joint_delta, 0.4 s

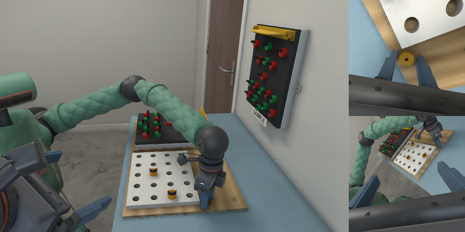R joints 64 101 -23 104 153 -77 -15, 493 -568 310, 43 81 -40, 73 -57 -37, 110. L joints 117 -10 -105 61 -57 86 31, 776 -344 25, 0 0 -100, 58 82 0, 36. Torso joints 269. Base. Camera 617 -887 561, 9 91 -41, 99 -10 1

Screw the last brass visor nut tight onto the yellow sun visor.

L501501498505498495507482 B500500500
